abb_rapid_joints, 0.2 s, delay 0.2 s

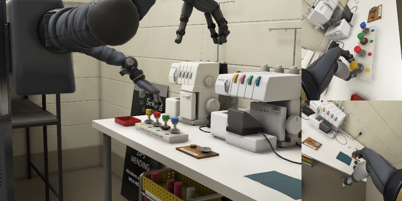R joints 92 91 -52 130 92 -92 39, 380 -362 1138, 0 0 -100, 100 0 0, 96, tips 15 -12 123, 21 106 124, 4 106 125, -13 107 122, -28 104 102. L joints 89 64 -112 90 112 -35 -37, 555 319 833, -1 0 -100, -67 74 1, 33, tips 15 -23 124, 24 -71 125, 6 -71 126, -10 -41 64, -22 -39 59. Torso joints 659. Base. Camera -169 -1252 1134, 42 90 -15, 91 -42 1
T_ROB_R: MoveAbsJ [92.4,91.1,-52.5,129.5,92.3,-91.9,38.7], vmax, fine, tool0;
T_ROB_R: g_MoveTo 96.0;
T_ROB_R: Set_thumb [14.9,-12.0,123.1];
T_ROB_R: Set_index [21.1,105.7,124.2];
T_ROB_R: Set_middle [3.9,106.3,125.3];
T_ROB_R: Set_ring [-12.5,106.7,121.6];
T_ROB_R: Set_little [-28.1,104.4,102.2];
T_ROB_L: MoveAbsJ [88.7,64.0,-111.5,89.9,112.4,-34.8,-36.8], vmax, fine, tool0;
T_ROB_L: g_MoveTo 33.1;
T_ROB_L: Set_thumb [14.9,-22.7,124.3];
T_ROB_L: Set_index [24.0,-70.8,125.5];
T_ROB_L: Set_middle [6.4,-70.8,125.6];
T_ROB_L: Set_ring [-9.8,-40.8,64.4];
T_ROB_L: Set_little [-21.7,-39.3,59.2];
Set_torso [658.9];
Set_base [0.0,0.0,0.0];

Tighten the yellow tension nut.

T_ROB_R: MoveAbsJ [92.8,90.3,-52.0,128.9,92.6,-93.0,38.7], vmax, fine, tool0;
T_ROB_L: MoveAbsJ [98.0,64.7,-123.3,100.2,75.0,-28.3,21.1], vmax, fine, tool0;
T_ROB_L: g_MoveTo 32.7;
T_ROB_L: Set_thumb [14.7,-22.8,124.3];
T_ROB_L: Set_index [24.0,-70.9,125.5];
T_ROB_L: Set_ring [-9.8,-39.8,65.7];
T_ROB_L: Set_little [-21.4,-39.3,59.2];
Set_torso [653.6];
